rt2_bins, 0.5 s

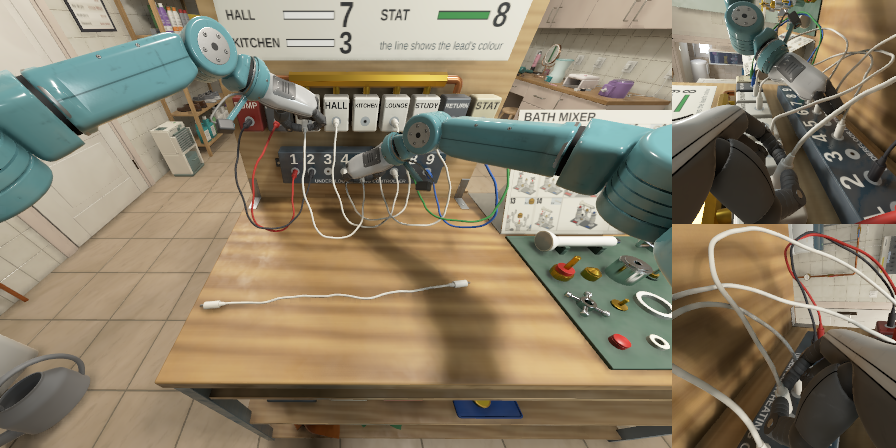R 720 -66 109, 67 -3 -74, -3 100 -7, 2, tips 17 34 106, 18 58 109, 6 45 62. L 722 68 239, 67 -8 -74, 2 100 -8, 0, tips 20 -36 106, 20 -57 107, 6 -45 62. Base. Head 0 41. Camera 198 0 412, 75 0 -66, 0 -100 0

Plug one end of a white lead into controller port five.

0 130 128 128 128 131 126 253 128 128 128 128 128 128 128 128 128 131 128 126 128 140 128 255 128 128 128 128 128 128 128 128 128 128 128 128 128 128
